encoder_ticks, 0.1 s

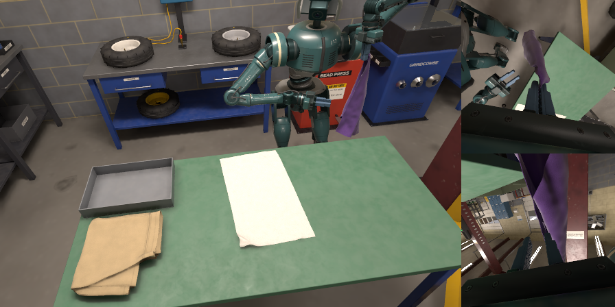R joints 24 53 -82 139 -63 -22 93, 275 17 979, 47 88 1, -88 47 0, 25. L joints 164 35 -119 118 -39 83 170, 303 127 1223, 15 1 -99, 95 26 14, 3. Torso joints 407. Base. Camera 1434 -639 1823, -72 8 -69, 16 99 -5
2320,2647,1118,3634,1336,1798,3102,25,3912,2445,689,3392,1607,2988,3988,3,407,0,0,2048

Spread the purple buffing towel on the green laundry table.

2326,2627,1102,3630,1355,1788,3075,25,3909,2453,690,3394,1600,2997,4012,1,407,0,0,2048
